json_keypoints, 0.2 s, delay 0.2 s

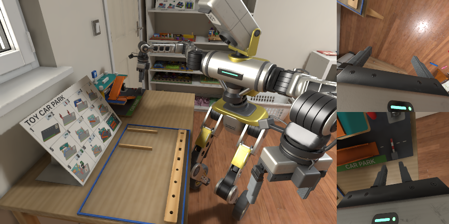R 106 -601 124, 7 -10 -99, -82 -57 0, 33. L 531 347 241, 0 0 -100, -75 66 0, 110. Base. Camera 901 355 613, -64 -57 -51, -67 74 2
{"right": {"points": [97.8, -588.5, 243.3, 127.8, -586.1, 124.2, 84.3, -616.0, 124.3]}, "left": {"points": [531.1, 347.8, 361.2, 482.3, 389.9, 240.9, 580.3, 304.5, 241.4]}, "base": [0.0, 0.0, 0.000]}

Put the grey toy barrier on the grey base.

{"right": {"points": [90.5, -550.4, 277.4, 120.3, -547.7, 158.2, 76.8, -577.5, 158.3]}, "left": {"points": [531.0, 348.0, 360.5, 482.2, 390.1, 240.3, 580.2, 304.7, 240.8]}}
